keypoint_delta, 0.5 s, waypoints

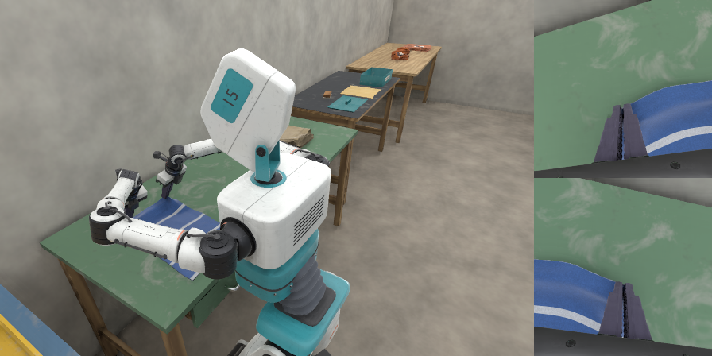R -468 812 1192, -41 88 22, 47 0 88, 4. L -577 813 1037, -34 89 31, 67 0 74, 4. Base. Camera 1681, -1 52 85, 100 2 0

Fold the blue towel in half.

R554470478464476501454476495 L538470457487476534490476545 B500500500
